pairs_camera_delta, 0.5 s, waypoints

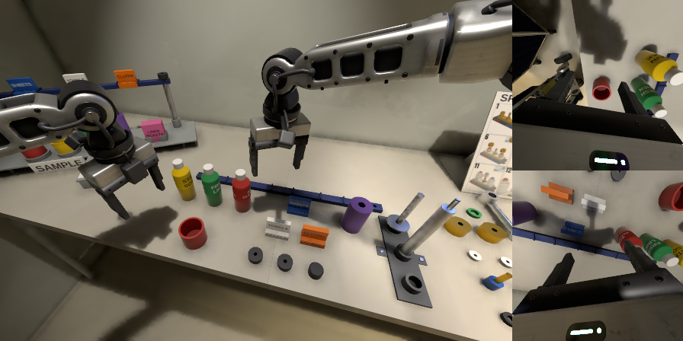R 46 -9 476, 0 73 68, -97 16 -18, 92. L -245 60 439, 0 74 67, 51 -58 64, 80. Base. Head 0 42. Camera 485, 0 -74 -67

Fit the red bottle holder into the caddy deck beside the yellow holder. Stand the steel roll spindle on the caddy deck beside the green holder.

R: position x=+49 y=-4 z=-15 rotation rx=+0.1 ry=-12.2 rz=-11.0 grip=-6 | L: position x=+7 y=+4 z=+2 rotation rx=+0.0 ry=+1.6 rz=+1.4 | base forward=+0 left=+0 turn_left=+0.0
